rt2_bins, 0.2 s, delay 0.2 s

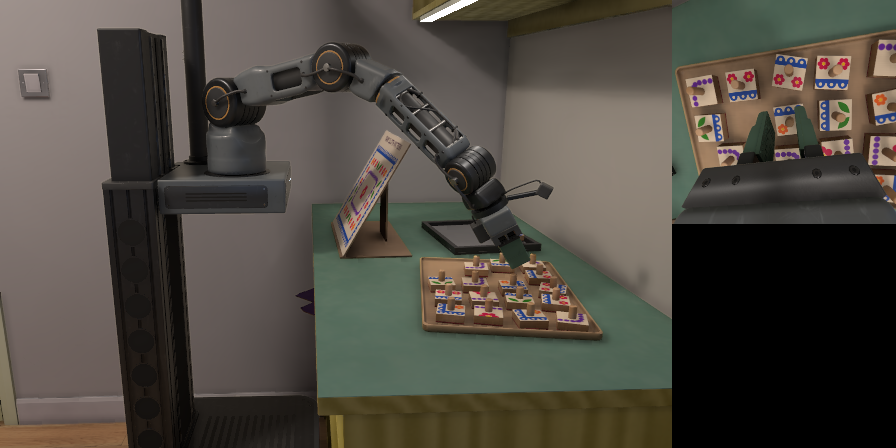R 626 -364 79, 50 -6 -87, -13 -99 0, 28. Base. Camera 247 -1405 406, 4 97 -24, 100 -4 0

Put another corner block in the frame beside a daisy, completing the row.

0 128 128 128 128 128 128 180 128 128 128
